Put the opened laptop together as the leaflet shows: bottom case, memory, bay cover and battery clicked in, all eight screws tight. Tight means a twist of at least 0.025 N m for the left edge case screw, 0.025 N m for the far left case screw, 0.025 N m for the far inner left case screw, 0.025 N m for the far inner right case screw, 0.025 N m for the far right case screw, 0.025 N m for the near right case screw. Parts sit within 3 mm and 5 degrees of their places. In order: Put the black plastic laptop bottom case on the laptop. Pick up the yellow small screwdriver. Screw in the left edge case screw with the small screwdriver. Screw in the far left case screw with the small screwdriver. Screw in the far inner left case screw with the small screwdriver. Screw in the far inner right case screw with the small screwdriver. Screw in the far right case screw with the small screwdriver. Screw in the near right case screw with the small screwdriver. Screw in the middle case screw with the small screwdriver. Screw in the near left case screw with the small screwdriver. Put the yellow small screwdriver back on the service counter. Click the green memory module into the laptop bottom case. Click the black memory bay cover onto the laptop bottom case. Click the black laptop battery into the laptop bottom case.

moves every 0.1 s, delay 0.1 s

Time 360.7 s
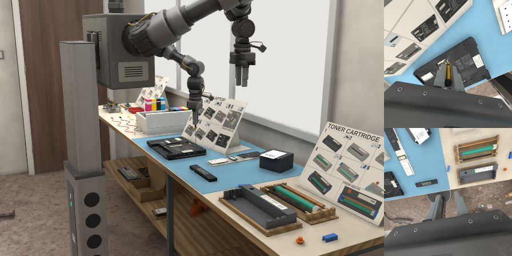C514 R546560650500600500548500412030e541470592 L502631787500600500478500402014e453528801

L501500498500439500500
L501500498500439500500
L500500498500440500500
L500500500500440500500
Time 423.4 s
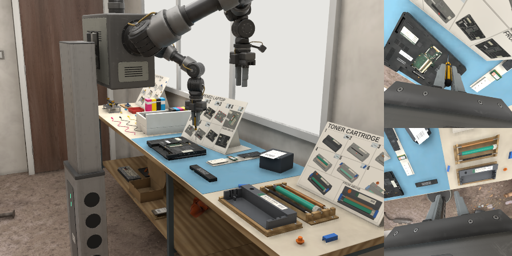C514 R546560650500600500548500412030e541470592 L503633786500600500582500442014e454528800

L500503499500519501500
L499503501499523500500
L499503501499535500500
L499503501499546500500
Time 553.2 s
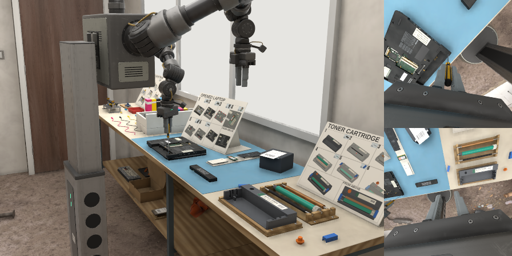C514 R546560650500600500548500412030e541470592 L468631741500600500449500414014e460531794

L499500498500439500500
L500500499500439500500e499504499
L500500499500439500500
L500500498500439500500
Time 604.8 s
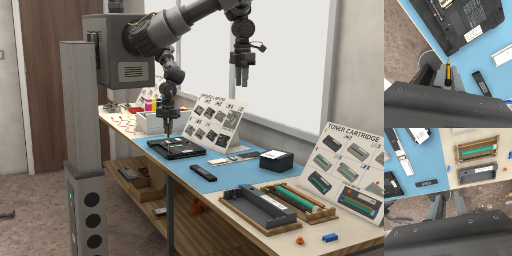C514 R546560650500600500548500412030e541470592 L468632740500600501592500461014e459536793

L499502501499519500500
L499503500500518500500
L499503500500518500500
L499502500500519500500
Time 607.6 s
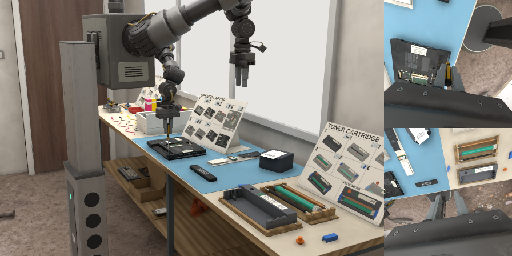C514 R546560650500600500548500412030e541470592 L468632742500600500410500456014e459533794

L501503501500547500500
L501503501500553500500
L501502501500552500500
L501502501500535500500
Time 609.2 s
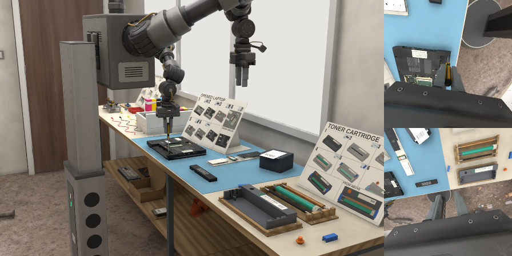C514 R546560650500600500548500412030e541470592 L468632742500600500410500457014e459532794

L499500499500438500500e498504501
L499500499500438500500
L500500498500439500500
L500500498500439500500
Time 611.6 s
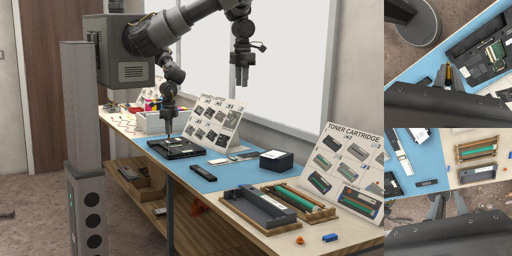C514 R546560650500600500548500412030e541470592 L469632741500600500538500592014e456539795

L500502500
L500502500500502500500
L500503500500507500500
L500503500500515500500
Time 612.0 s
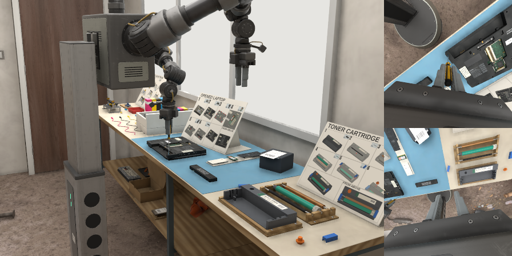C514 R546560650500600500548500412030e541470592 L469632741500600500540500592014e456539795

L500502499500525500500
L500502499500535500500
L499502500499544500500
L499503500499551500500
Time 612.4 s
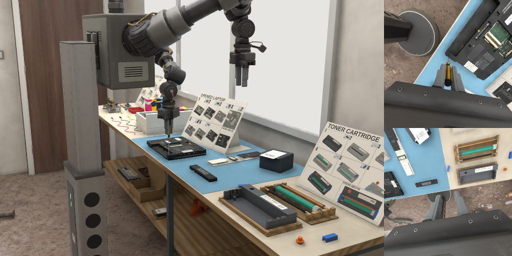C514 R546560650500600500548500412030e541470592 L469632740500600501570500571014e457539794

L499502499500554500500
L498502499500554499500
L498503499500554500500
L498503500500554500500
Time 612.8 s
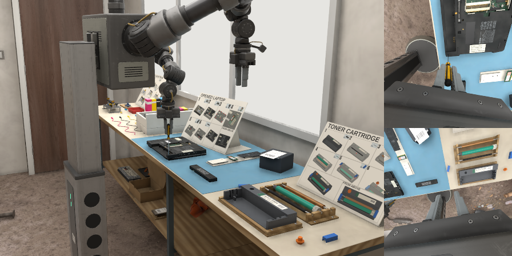C514 R546560650500600500548500412030e541470592 L468632740500600500600500506014e457538794

L498502500500555500500
L498502501499555500500
L499502501499554501500
L498502502499554500500
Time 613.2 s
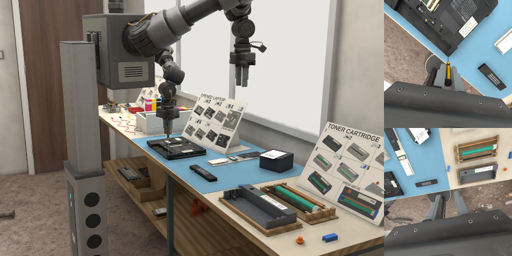C514 R546560650500600500548500412030e541470592 L468632740500600500577500436014e458537794

L498502501500547500500
L500500500500492500500
hold
hold
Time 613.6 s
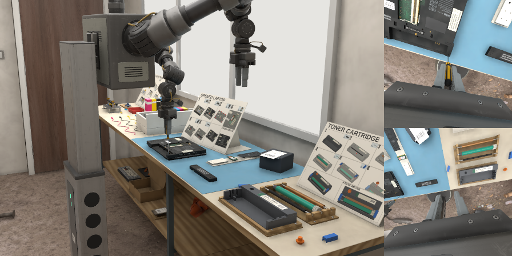C514 R546560650500600500548500412030e541470592 L468632740500600500560500420014e457537795

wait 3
L500501500
L500502500
L500503500500503500500
L500503500500508500500
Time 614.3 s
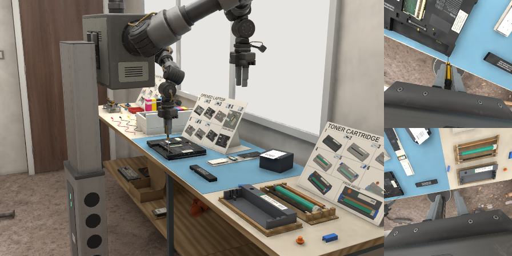C514 R546560650500600500548500412030e541470592 L468632741500600500562500422014e457537795

L500503500500513500500
L500502500500516500500
L500502500500515500500
L500500500500495500500
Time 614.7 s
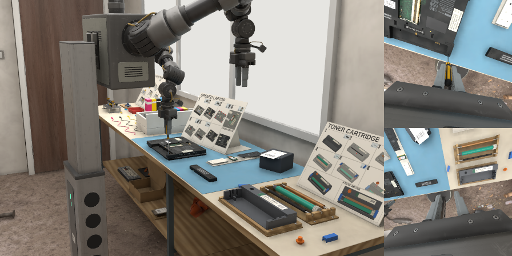C514 R546560650500600500548500412030e541470592 L468632740500600500550500413014e457537794

hold
hold
hold
hold
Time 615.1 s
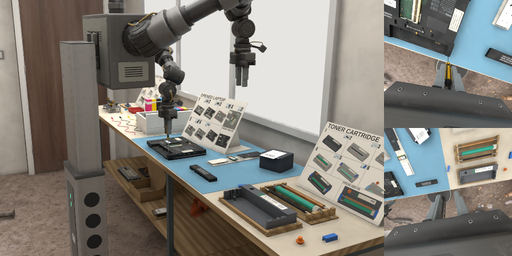C514 R546560650500600500548500412030e541470592 L468632740500600500554500416014e457538794

hold
L502497500500499500500
L505493500500497500500
L511488499500492500500
L517485498500486500500
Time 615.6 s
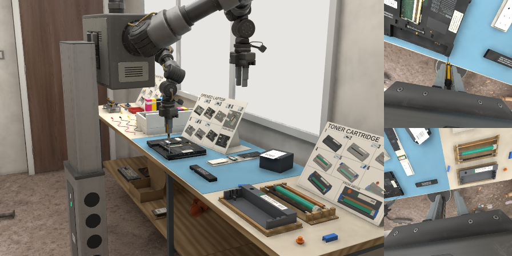C514 R546560650500600500548500412030e541470592 L469631740500600500556500417014e458537794

L523484497500478500500
L528485496500471500500
L531488496500464500500e516481489
L534491497499458500500e516481488
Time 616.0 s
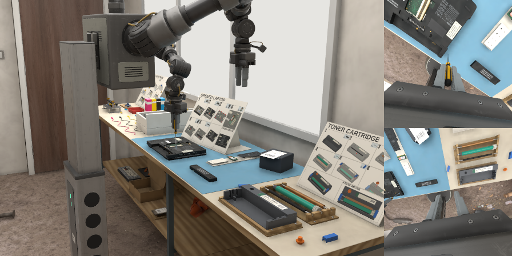C514 R546560650500600500548500412030e541470592 L479625739500600500580500441014e462532792

L535495497500454500500e514489488
L532498497500452500500e510500489
L532499497500451500500e509503489
L531500498500451500500
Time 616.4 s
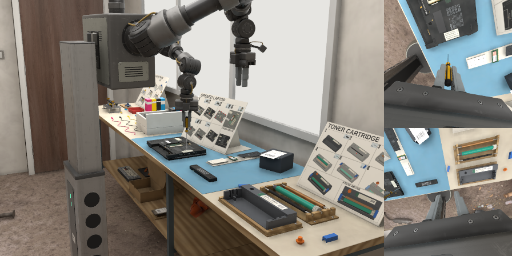C514 R546560650500600500548500412030e541470592 L493623738500600500600500502014e467527787

L531500497500451500500
L532500497500451500500e513497484
L531500497500451499500e514495483
L531500496501452499500
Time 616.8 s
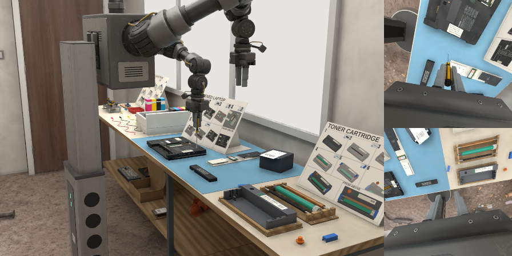C514 R546560650500600500548500412030e541470592 L505623737499600499576501565014e472529782

L531501496500454500500
L529503497500458500500
L529507498500465500500
L526511498500472499500
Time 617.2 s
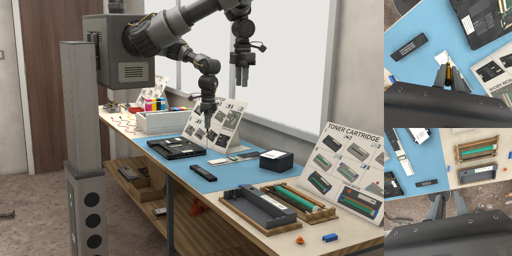C514 R546560650500600500548500412030e541470592 L518624735499600500524501597014e476531774

L524513498500481499500
L521515497501488499500
L519514497501494500500
L515513497
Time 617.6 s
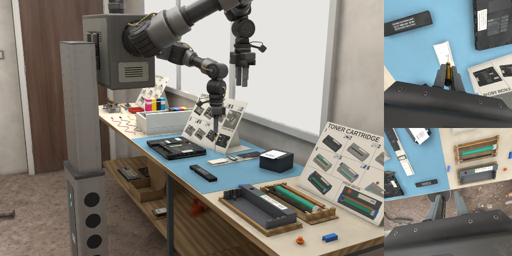C514 R546560650500600500548500412030e541470592 L527629735500600500499500600014e480536765

L510509499
L505505500
L502502500
hold
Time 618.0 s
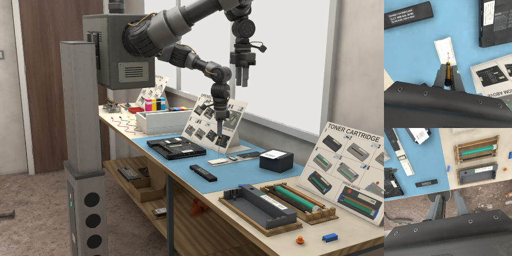C514 R546560650500600500548500412030e541470592 L531633734500600500498500600014e482538759

L500500500
hold
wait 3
L499503500
L499507500
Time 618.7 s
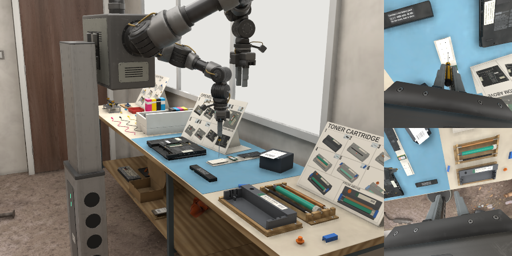C514 R546560650500600500548500412030e541470592 L531633734500600500498500600014e482538758

L499507499
L500506499
L500504500
L500504501
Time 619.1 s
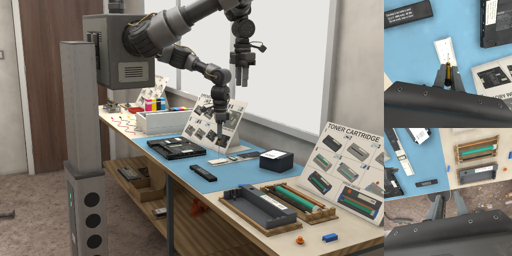C514 R546560650500600500548500412030e541470592 L531635734500600500498500600014e482540757

hold
hold
L500499500
L500496500
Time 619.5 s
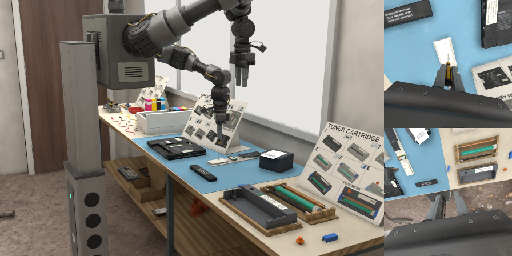C514 R546560650500600500548500412030e541470592 L531636734500600500498500600014e482540757

L500492500
L499490500
L499490500
L500492500
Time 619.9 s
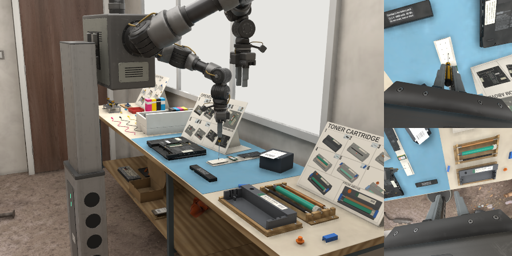C514 R546560650500600500548500412030e541470592 L531634734500600500498500600014e482539758

L500495500
hold
hold
hold
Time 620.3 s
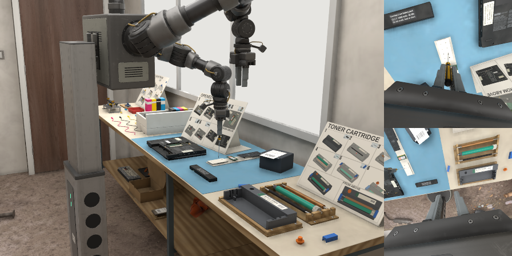C514 R546560650500600500548500412030e541470592 L531632734500600500498500600014e482538759

hold
L498496502
L495492503e496492511
L488488507e493490520
L481487511e488491528
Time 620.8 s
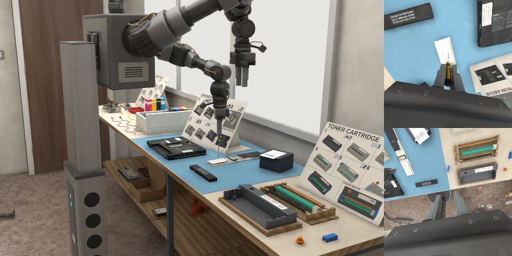C514 R546560650500600500548500412030e541470592 L530630735500600500498500600014e482536761

L472486517e483489537
L465487523499500500500e480484542
L457489527e474484546
L451493529
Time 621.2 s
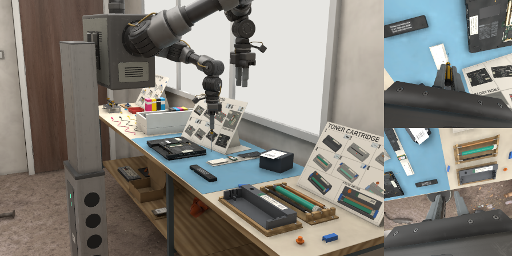C514 R546560650500600500548500412030e541470592 L520625741501600500498500600014e476532775

L449497530
L449500530
L450501530
L452502529
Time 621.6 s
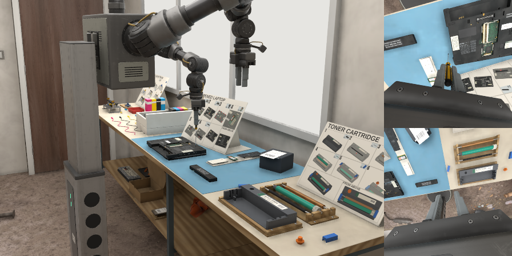C514 R546560650500600500548500412030e541470592 L500623753501600500498500600014e461529793

L455503527e462497529
L457505525
L464507522
L469509519
